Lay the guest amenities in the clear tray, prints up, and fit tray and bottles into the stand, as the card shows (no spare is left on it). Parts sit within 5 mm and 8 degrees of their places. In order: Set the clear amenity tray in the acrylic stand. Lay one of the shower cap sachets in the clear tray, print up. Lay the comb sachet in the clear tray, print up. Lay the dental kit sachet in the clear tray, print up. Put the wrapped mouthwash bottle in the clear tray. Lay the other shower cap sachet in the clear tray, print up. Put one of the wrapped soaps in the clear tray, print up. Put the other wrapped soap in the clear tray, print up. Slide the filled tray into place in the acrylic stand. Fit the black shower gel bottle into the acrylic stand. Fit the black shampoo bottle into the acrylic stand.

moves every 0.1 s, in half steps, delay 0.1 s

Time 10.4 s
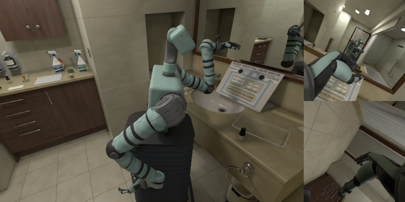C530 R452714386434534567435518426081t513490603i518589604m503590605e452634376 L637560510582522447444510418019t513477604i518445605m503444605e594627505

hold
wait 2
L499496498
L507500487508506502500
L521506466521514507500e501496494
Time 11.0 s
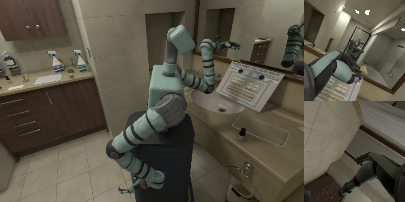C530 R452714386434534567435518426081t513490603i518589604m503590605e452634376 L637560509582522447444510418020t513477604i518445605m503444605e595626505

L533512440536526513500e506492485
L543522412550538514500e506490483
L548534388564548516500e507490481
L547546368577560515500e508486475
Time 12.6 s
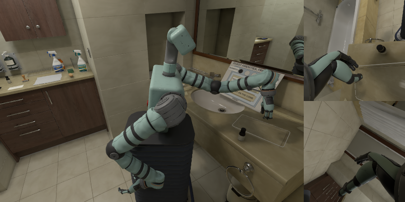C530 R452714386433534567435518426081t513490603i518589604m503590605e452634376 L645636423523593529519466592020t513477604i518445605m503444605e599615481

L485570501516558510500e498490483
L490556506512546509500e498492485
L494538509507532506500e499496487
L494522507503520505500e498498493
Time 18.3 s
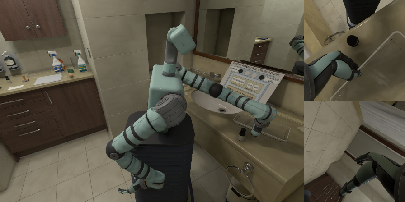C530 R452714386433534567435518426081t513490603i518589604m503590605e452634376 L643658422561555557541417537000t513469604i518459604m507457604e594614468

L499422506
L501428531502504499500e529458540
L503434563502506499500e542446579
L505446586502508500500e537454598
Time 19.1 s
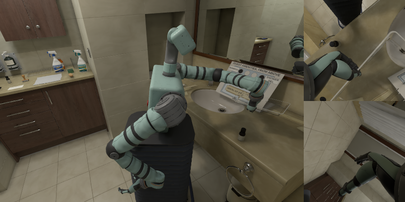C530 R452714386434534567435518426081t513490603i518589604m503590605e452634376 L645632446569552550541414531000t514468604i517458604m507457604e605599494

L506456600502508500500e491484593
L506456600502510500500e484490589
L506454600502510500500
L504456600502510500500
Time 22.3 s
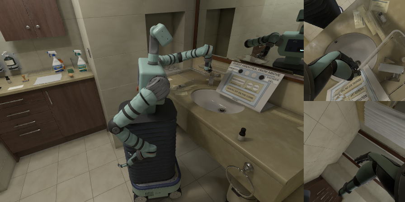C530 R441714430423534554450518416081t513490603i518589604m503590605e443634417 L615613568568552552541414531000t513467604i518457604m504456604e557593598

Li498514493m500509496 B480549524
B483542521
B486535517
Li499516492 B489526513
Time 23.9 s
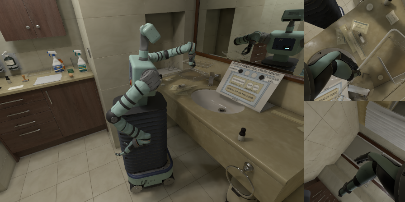C530 R433714450418534546457518411081t513490603i518589604m503590605e435634441 L594613604564552557538414535000t513467604i517457604m505456605e530593633

L480508573502506500500
L479512585502508500500e448538535
R498498500 L479512592502508499500
L479512592502508499500
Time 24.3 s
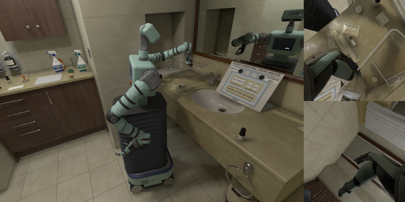C530 R432714451418534546457518411081t513490603i518589604m503590605e435634441 L590616621566552554540415533000t513467604i517457604m505456605e520599640

L479508592502508499500
L479506592502506499500e451530517
L477502591502506500500e458528512
L478500589502508500500t503469481i499515492
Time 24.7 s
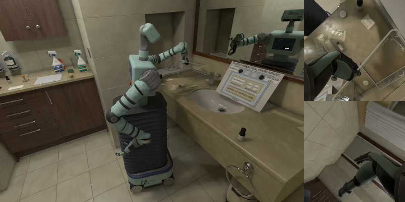C530 R432714451418534546457518411081t513490603i518589604m503590605e435634441 L586619642570552550542414530000t513467604i517457604m505456605e508607646

L480510588502508499500
L482524582502508499500
L484548566502508499500e475550492
L487568550502508499500e477562484
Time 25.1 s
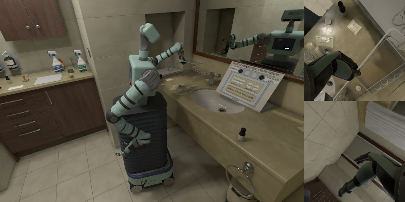C530 R432714451418534546457518411081t513490603i518589604m503590605e435634441 L582624662573552545544414527000t513467604i517456604m505456605e500613647

L491580535502508499500e478560480
L494582523502508499500e481554479
L494572517502506499500e484544482
L495556511502504499500
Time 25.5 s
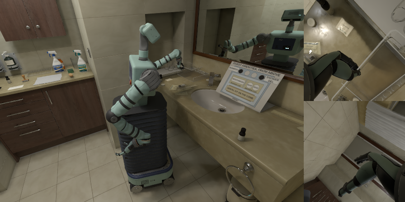C530 R432714451418534546457518411081t513490603i518589604m503590605e435634441 L581642670576552540546414524000t513467604i517457604m505456605e496625643

L497528503
L499504498
Lm499510495
hold
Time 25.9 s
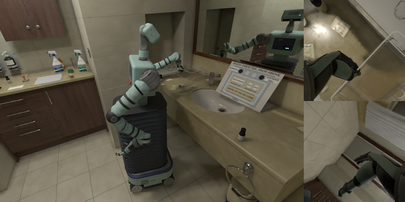C530 R432714451418534546457518411081t513490603i518589604m503590605e435634441 L580648671576551539546414523000t513467604i517457604m505456605e494630641

hold
Lt504469482m501507497
hold
L501494496
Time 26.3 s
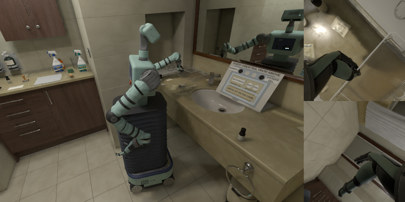C530 R432714451418534546457518411081t513490603i518589604m503590605e435634441 L580648671576551539546414523000t513467604i517456604m503456604e494630641

Lm500509496
hold
hold
L499506496500504500500m501507497
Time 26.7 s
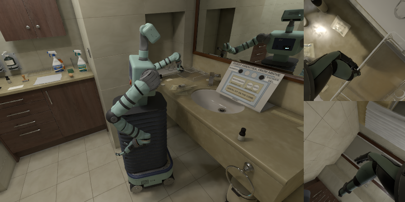C530 R432714451418534546457518411081t513490603i518589604m503590605e435634441 L581648671576551539546414523000t512467604i517456604m502456604e494629641

L498518493500506500500m501506498
L498526493500506500500
L498532493500506502500
L500532494497504505500
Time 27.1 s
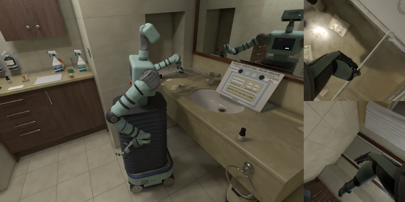C530 R432714451418534546457518411081t513490603i518589604m503590605e435634441 L581654670577552536548415522000t512467604i517456604m502456605e493631641

L499530496496502509500
L500528498495500511500
L500526498494500515500
L500520500490500522500
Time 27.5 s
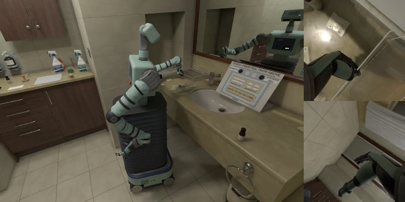C530 R432714451418534546457518411081t513490603i518589604m503590605e435634441 L581662670573560533555420524000t512467604i517456604m502456605e495632639

L502516499486500530500
L504512499485500535500
L504508501485500537500m502508496
L504506501486498532500
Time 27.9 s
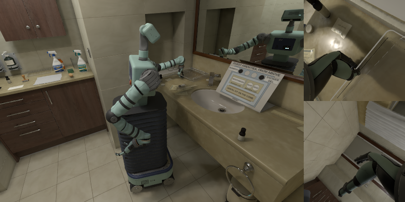C530 R432714451418534546457518411081t513490603i518589604m503590605e435634441 L581667670556579525572438532000t512465603i517455605m502455606e506627638

L502504499490498524500t504472483i499518491m501510495
L499498498497500514500i499519490m500512493
hold
L499496498500500500500t503473484m503509496
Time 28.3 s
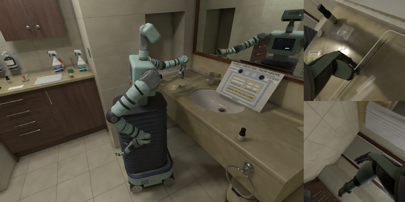C530 R433714451418534546457518411081t513490603i518589604m503590605e435634441 L581669670543588520580452536000t512464603i518454605m500455606e518620634

hold
hold
L498498500500500502500t502479489i499515493m501508496
Lt500493497i500505498m499503498
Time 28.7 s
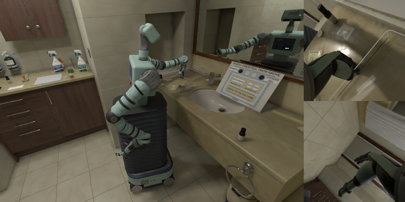C530 R432714451418534546457518411081t513490603i518589604m503590605e435634441 L581669670543588519580453536000t512464603i518454605m503454606e518620634

Lt500501500i500499500m499500500
Lt500501500i500499500m499499500
Lt500501500i500498500m500498500
Lt500501500i500498500m500497500
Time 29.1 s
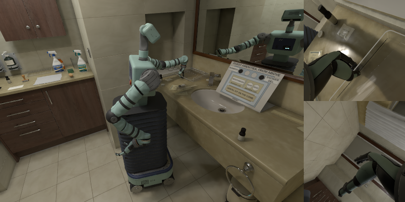C530 R432714451418534546457518411081t513490603i518589604m503590605e435634441 L581669670543588519581453536001t512467603i518452605m502453606e519619634

Lt500506500i500494500m500493499
Lt500510501i500494500m501492500
Lt501510501m501494499
Lt501505501
Lm501500500
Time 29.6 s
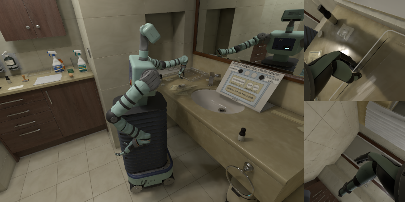C530 R432714451418534546457518411081t513490603i518589604m503590605e435634441 L581669670543588519581453536016t512475604i518446605m503445606e519619634

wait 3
L499494498
L495488497
L493476494
L495452497
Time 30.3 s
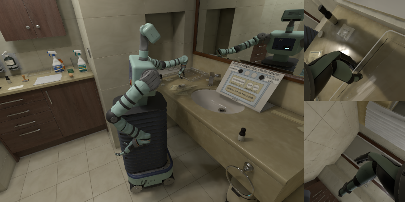C530 R432714451418534546457518411081t513490603i518589604m503590605e435634441 L581668670543588519581453536018t513476604i518446605m504445606e518620634

L496430499
L502426499
L506436500
L504462499
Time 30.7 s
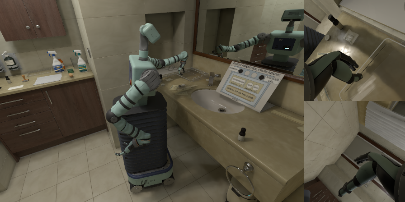C530 R432714451418534546457518411081t513490603i518589604m503590605e435634441 L580656670543588519581453536018t513476604i518446605m504445606e518616637

L500486500
L498494500
hold
hold
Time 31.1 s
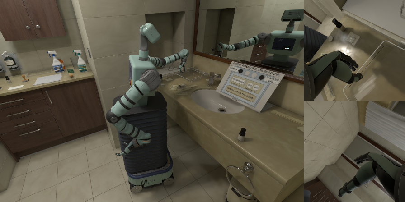C530 R432714451418534546457518411081t513490603i518589604m503590605e435634441 L581651670543588519581453536018t513476604i518446605m504445606e519613637

hold
R500494498 L499490498e493486504
R500482498e496486501 L499474498500500498500e490462508
R500466500500500498500e493472502 L497456497e493446502
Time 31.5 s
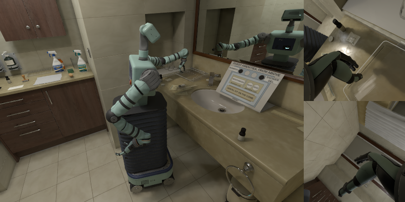C530 R433713451418534546457518411081t513490603i518589604m503590605e435634441 L581650670543588519581453536018t513476604i518446605m504445606e518612638

R498456500e489464503 L497448497e497440495
R497456497e493464496 L497454497e502446490
R499464498e501470488 L499466498e506454485
R499478498500500502500e506480483 L501482496e508470485
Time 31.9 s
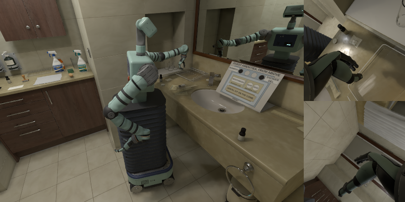C530 R433704451418535546458519411081t513490603i518589604m503590605e433626441 L581640670544588519580452536018t513476604i518446605m504445606e517599638

Re505494489 L500496498e503492495
L500500498
hold
hold
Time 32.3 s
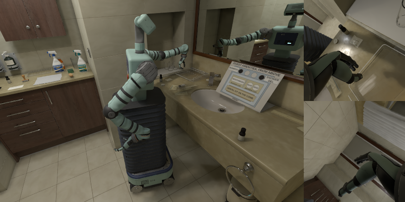C530 R433702450418534546457518411081t513490603i518589604m503590605e434624439 L581640670543588519580453536018t513476604i518446605m504445606e518596636

hold
R498498500 B497503497
B491512489
L496496501500500500500 B484523478
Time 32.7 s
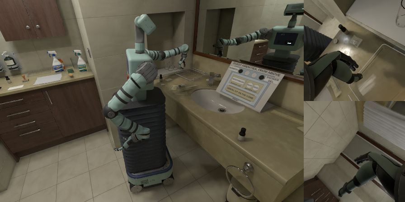C530 R431702451418534547457518412081t513490603i518589604m503590605e433624440 L582640669543588519581453535018t513476604i518446605m504445606e518596636

L490498508 B476533469
B470541462
B468546457
B467548455
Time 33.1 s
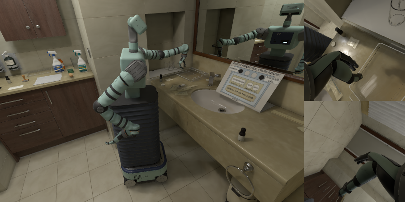C530 R410702470424534555448518417081t513490603i518589604m503590605e413624455 L582639671545588514584453527018t513476604i518446605m504445606e516596643

B467546457
B470541461
B476534468
B482525477
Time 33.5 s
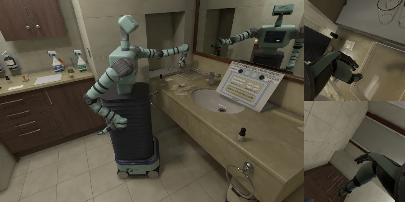C530 R388702495431534564438518424081t513490603i518589604m503590605e388624481 L583640673547588508587453516018t513476604i518446605m504445606e515596653

B490514487
hold
R504498493
hold
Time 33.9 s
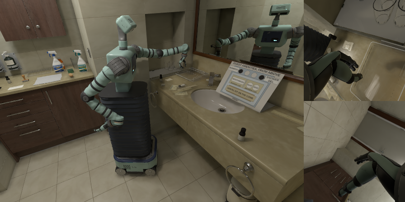C530 R382702502434534566435518426081t513490603i518589604m503590605e381624490 L584640673547588507587453513018t513476604i518446605m504445606e515596657

hold
L495498505500500500500
hold
hold
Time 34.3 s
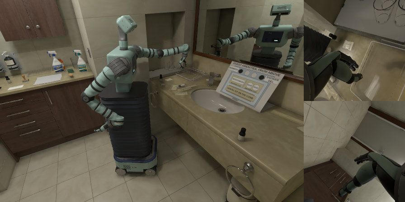C530 R383702502433534566435518426081t513490603i518589604m503590605e381624490 L584640673547588507587453513018t513476604i518446605m504445606e515596657

hold
hold
Lt500505500i500494500m500494500
Lt500506500
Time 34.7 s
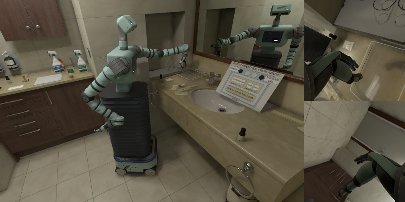C530 R383702501433534566435518426081t513490603i518589604m503590605e381624490 L585640673546588507587453513018t513476604i518445605m504445606e515596657

hold
hold
hold
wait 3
L499500487498502501500
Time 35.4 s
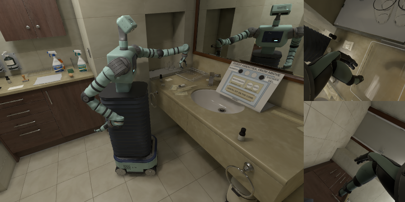C530 R383702501433534566435518426081t513490603i518589604m503590605e381624490 L585640673547588507587453513030t513482604i518440605m504439606e515596657

L506516442490506506500
L511540365480514514500e523516456
L503558282471522524500e534522430
L478562225467528535500e539528402
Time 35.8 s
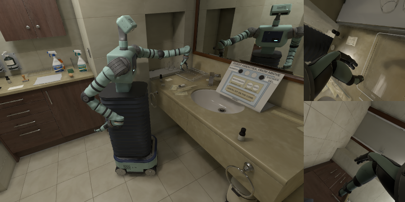C530 R383702502433534566435518426081t513490603i518589604m503590605e381624490 L586645658542591498590459512030t513482604i518440605m504439606e518598652

L444552204467532543500e537526385
L413536227472532547500e527520383
L400518279481528543500e517512397
L414506349490520533500e509506424
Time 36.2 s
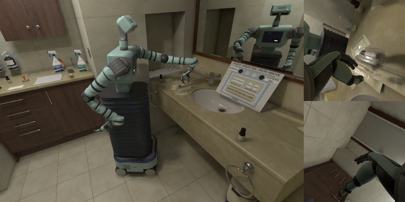C530 R383702501433534566435518426081t513490603i518589604m503590605e381624490 L574657597510595471599489496030t513482604i518440605m504439606e525603629

L448502421495510519500
L478498472496504509500
hold
hold
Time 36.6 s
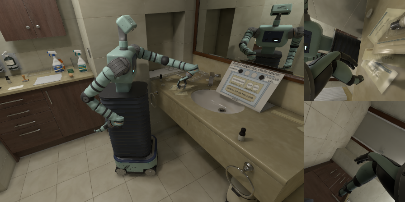C530 R383702501433534566435518426081t513490603i518589604m503590605e381624490 L561658575491594467599504486030t513482604i518440605m504439606e526604618

hold
hold
hold
L497498503
hold
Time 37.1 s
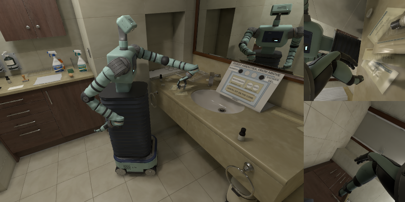C530 R383702501433534566435518426081t513490603i518589604m503590605e381624490 L561658575491594467599505486030t513482604i518440605m504439606e526604618

hold
L498508501500498500500
L498522500500496500500
L500530500500494500500
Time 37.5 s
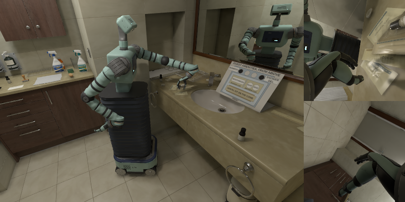C530 R383702501433534566435518426081t513490603i518589604m503590605e381624490 L561660576491594466599505487030t513482604i518440605m504439606e526605618

L500536500500492498500
L500534500500492498500
L500526502500494500500
L500518500500496500500
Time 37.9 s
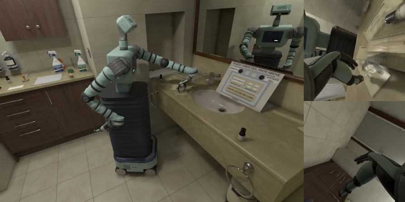C530 R383702501433534566435518426081t513490603i518589604m503590605e381624490 L561668576493594466600505492030t513482604i518440605m504439606e525609615

L498512500
L492506492500494498500
L483500485500488498500
L474498479500482500500
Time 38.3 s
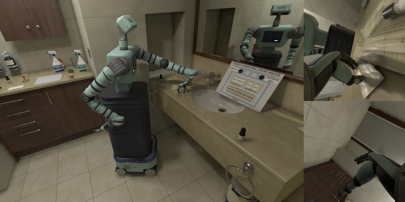C530 R383702501433534566435518426081t513490603i518589604m503590605e381624490 L561671575494594466600504496030t513482604i518440605m504439606e524610614

L469498474500478502500
L468498471500478502500
L466498469500478500500i500499500
L466498469498476500500
